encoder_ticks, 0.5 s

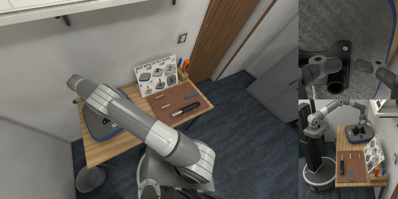R joints -68 66 -14 57 -5 65 -3, 433 641 141, 7 4 -100, 75 65 8, 19, tips 0 -22 158, 30 125 157, 0 20 160, -30 125 157. Torso joints 856. Base. Head 5 57. Camera 9 164 931, 54 5 -84, 9 -100 0
1279,2796,1884,2693,1996,2783,2009,19,0,-22,158,30,125,157,0,20,160,-30,125,157,856,0,0,2048,2105,2702

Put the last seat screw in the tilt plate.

1281,2675,1853,2790,1992,2830,1957,20,0,-22,158,30,125,157,0,20,160,-30,125,157,856,0,0,2048,2105,2702
